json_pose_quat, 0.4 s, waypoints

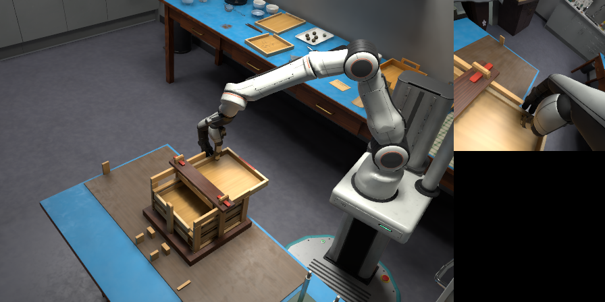R 332 -545 173, 8 26 -96, -18 -95 -27, 15, tips 21 47 177, 34 83 178, 9 83 178, -14 58 82, -30 54 77. Base. Camera 1330 203 1255, -63 -43 -65, -61 79 7
{"arm": {"position": [0.332, -0.545, 0.173], "rotation": [0.133, -0.986, 0.094, -0.028], "gripper": 0.015, "thumb": [0.021, 0.047, 0.177], "index": [0.034, 0.083, 0.178], "middle": [0.009, 0.083, 0.178], "ring": [-0.014, 0.058, 0.082], "little": [-0.030, 0.054, 0.077]}, "base": [0.000, 0.000, 0.000]}

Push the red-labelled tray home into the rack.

{"arm": {"position": [0.331, -0.545, 0.176], "rotation": [0.136, -0.986, 0.094, -0.030], "gripper": 0.025, "thumb": [0.021, 0.043, 0.177], "index": [0.034, 0.089, 0.178], "middle": [0.009, 0.089, 0.178], "ring": [-0.014, 0.057, 0.091], "little": [-0.030, 0.055, 0.083]}}
